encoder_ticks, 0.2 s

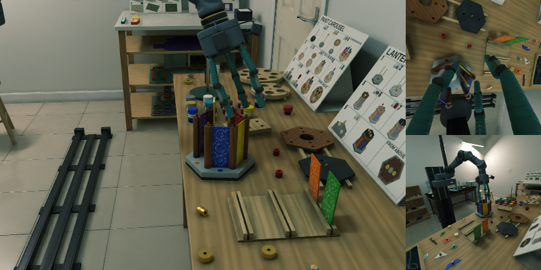R joints -33 23 60 66 -42 48 147, 758 91 1004, 33 -27 -90, 71 -56 43, 72. Torso joints 892. Base. Camera 564 -799 1360, 9 90 -43, 99 -10 0
1672,2306,2735,2796,1566,2590,3723,72,892,0,0,2048

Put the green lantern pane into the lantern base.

1678,2330,2678,2857,1595,2526,3680,72,892,0,0,2048
